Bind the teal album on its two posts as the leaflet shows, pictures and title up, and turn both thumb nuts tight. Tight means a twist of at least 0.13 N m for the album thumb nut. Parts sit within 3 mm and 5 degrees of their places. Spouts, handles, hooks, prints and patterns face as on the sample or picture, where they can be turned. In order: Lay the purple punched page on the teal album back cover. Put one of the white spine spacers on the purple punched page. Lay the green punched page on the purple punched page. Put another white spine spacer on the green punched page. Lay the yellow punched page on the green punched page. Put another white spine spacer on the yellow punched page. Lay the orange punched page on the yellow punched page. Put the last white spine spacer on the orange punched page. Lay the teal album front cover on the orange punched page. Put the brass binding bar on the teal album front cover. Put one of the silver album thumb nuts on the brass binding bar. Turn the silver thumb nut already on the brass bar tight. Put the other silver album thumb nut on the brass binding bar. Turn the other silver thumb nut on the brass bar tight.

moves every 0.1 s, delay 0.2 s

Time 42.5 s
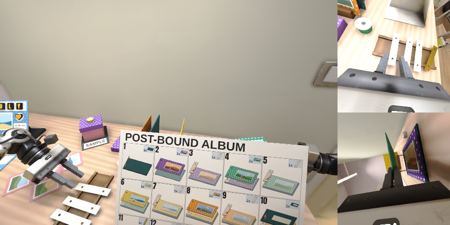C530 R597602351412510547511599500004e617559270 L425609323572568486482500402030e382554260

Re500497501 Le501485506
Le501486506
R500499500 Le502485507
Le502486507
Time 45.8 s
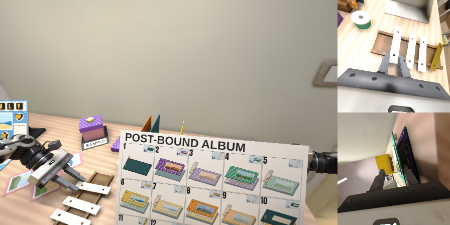C530 R597608352415526545526596492048e618556271 L426613323572568487482500402023e384544266

R505487501494500491500 L525453515501491503500e499474497
R484478501494499494500 L525454516500490503500e502473500
R468474502491499494500 L526455517500490504500
R460472502489499492500 L531461519500489504500
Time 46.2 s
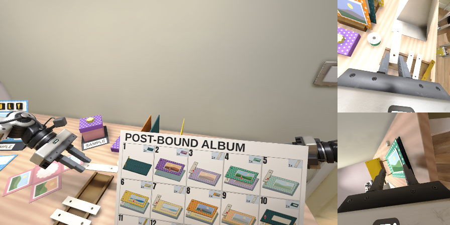C530 R603606353423548542544588481048e621548269 L434594329569572495493500400023e382534263

R457471502489498492500 L537470523501486505500
R458472502488498492500 L542479526501484506500
R458473502488498492500e493481514 L544483528501483506500e526473522
R458472502488498491488 L545484526501483506500
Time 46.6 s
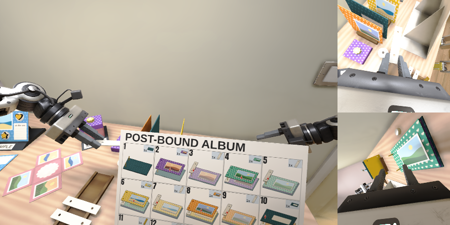C530 R587593353428561533554579470048e623539266 L448577337564576507510501401023e386524267

R458471502488498491500 L545484523501483507500
R459471501488499492500 L546484515501482507500
R459471501488499492500 L548483505501482507500
R458471502488498492500 L548482496501482507500e552453502
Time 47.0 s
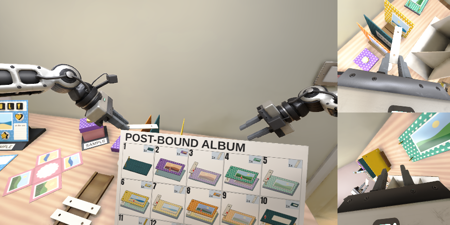C530 R569581354437575518565565459036e619531274 L468570348552582523534504406023e399511277

R458471502488498492500 L548482493501482507500
R459471501489499492500e463474528 L547483492501482507500
R459470501489499492500 L548483491501482507500
R459470502489498492500 L547483491501482506500
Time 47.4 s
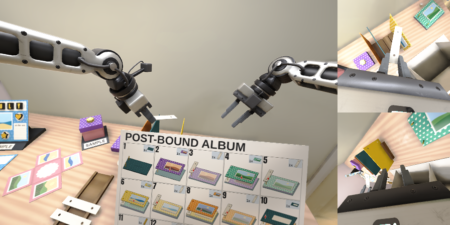C530 R551568355446584503573548451036e607521286 L489562348535586536557511419023e422492279

R460471502489498492500 L547484492501483506500
R466476501491499493500 L540486493501486505500e547500497
R476483500493499496500 L529490494501490504500e527506503
R486491501496499498500 L515494497500494502500e513506504
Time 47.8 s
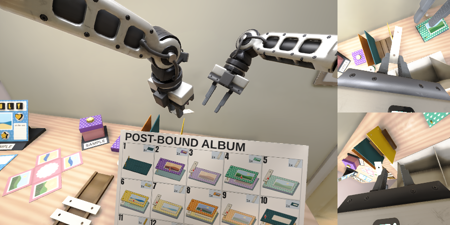C530 R533555356457590487579529446036e587512297 L509555345515588544575519436023e450482274

L506498499
R500500500
hold
R500500500
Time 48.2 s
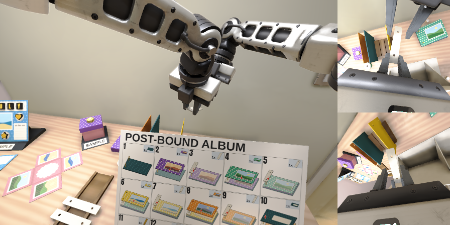C530 R526550356462590480581522445036e576510301 L517552343507589546580522445023e458485275

R498504499 L500500500
R495511497
R494516497500501499500
R494515497
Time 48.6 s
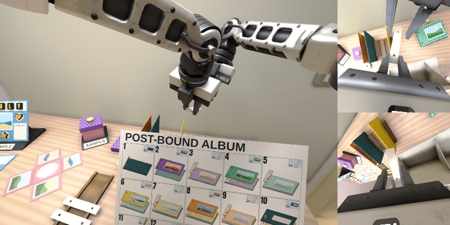C530 R526551355462590480581522445036e576510301 L517552343507589546580522444023e458485275

R496510498500500500500
R498504499
hold
R500500500
